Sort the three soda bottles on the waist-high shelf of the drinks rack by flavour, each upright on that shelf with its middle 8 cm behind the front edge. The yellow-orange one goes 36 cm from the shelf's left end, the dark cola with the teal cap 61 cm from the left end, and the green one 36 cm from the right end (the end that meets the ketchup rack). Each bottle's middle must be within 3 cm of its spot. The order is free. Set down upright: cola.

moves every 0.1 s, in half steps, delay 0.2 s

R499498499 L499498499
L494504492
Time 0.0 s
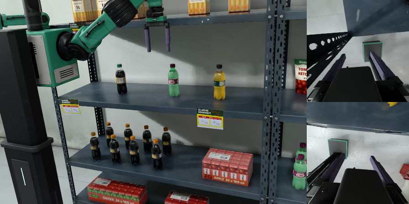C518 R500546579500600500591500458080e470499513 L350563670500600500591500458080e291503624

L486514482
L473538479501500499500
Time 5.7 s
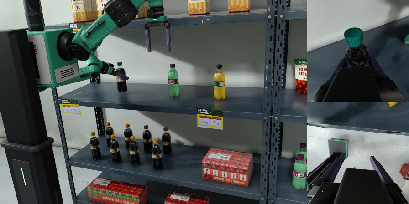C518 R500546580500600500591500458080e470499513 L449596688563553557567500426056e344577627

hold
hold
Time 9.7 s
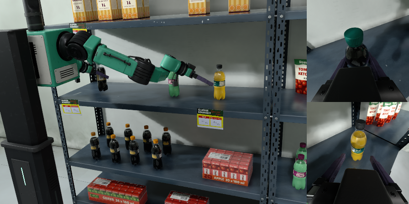C518 R566597621583553517520500402080e480559546 L419595696563553557567500426056e316574628

R557508511501500499495
R543504509501500499495
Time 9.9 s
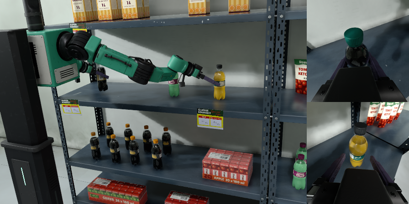C518 R574599622583553518521500402076e479560554 L419595696563553557567500426056e317574627

R530500505
R516498500500500500497
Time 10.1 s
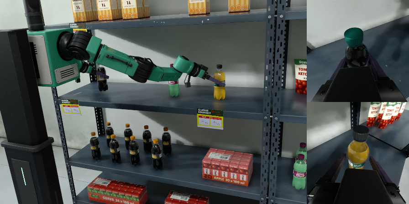C518 R579600624583553518521500402071e479559558 L419595696563553557567500426056e316574628

hold
hold
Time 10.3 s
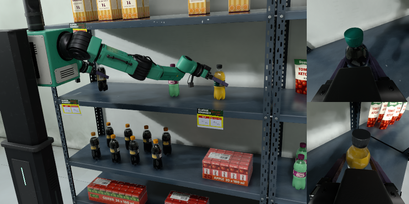C518 R582600624583553518521500402068e477558565 L419595696563553557567500426056e316574627

R496496496501500499495
hold
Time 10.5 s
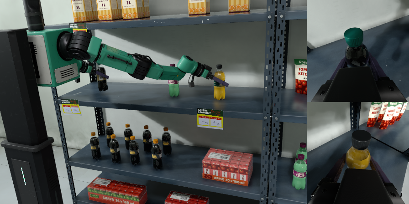C518 R582600624583553518521500402068e477558566 L419595696563553557567500426056e316574627

R496496499500500500495
R496496499
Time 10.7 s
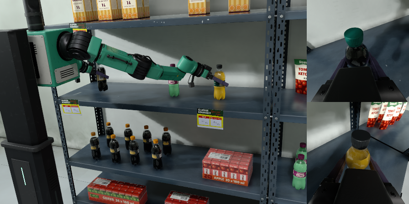C518 R582600624583553518521500402063e477558565 L419595696563553557567500426056e316574627

R496496499500500500495
hold
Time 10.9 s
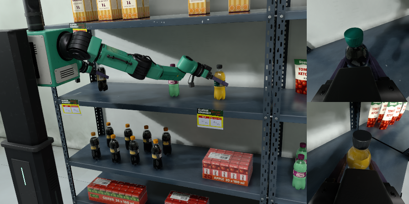C518 R582600624583553518521500402058e477558566 L419595696563553557567500426056e316574627

hold
R496488496
R496478496500500500495
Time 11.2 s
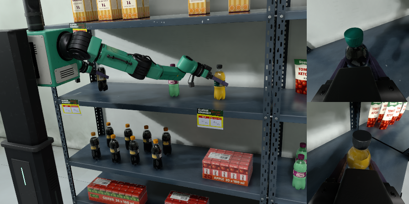C518 R582600624583553518521500402057e477558566 L419595696563553557567500426056e316574627

R496470496
R494470498
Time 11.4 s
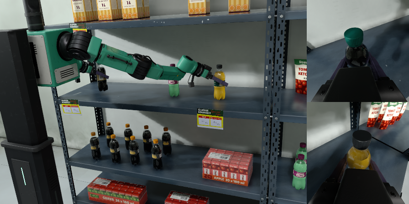C518 R582600624583553518521500402057e477558565 L419595696563553557567500426056e316574627

R494478498
hold
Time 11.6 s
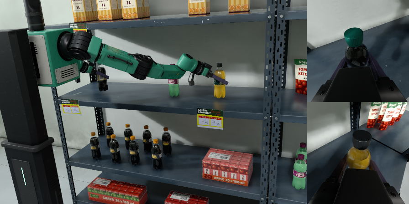C518 R582596624583553517521500402056e478557563 L419595696563553557567500426056e316574627

hold
hold
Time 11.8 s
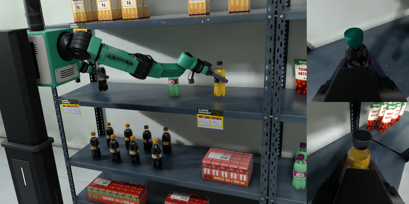C518 R582595624583553518521500402056e479557563 L419595696563553557567500426056e316574627

hold
hold
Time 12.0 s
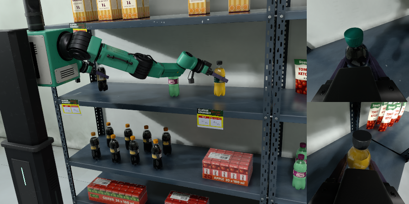C518 R582595624583553517521500402056e479557563 L419595696563553557567500426056e316574627

R493492496
R490490494
R490490494
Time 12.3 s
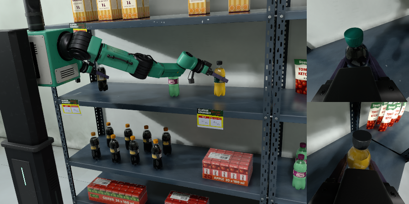C518 R582595624583553518521500402056e479557563 L419595696563553557567500426056e316574627

R494490495
hold
